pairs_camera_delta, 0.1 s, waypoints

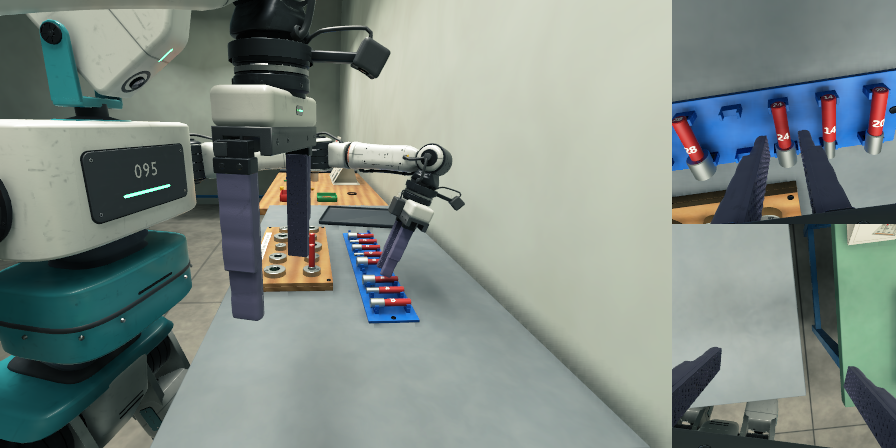R -58 45 338, -2 96 29, -19 28 -94, 128. L 112 99 767, -36 90 24, 7 29 -96, 31. Base. Camera 367, 2 -96 -29

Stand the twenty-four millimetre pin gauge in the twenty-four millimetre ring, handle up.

R: position x=+0 y=+0 z=+0 | L: position x=+0 y=+0 z=+0 rotation rx=+0.0 ry=+0.2 rz=-0.5 | base forward=+0 left=+0 turn_left=-0.1
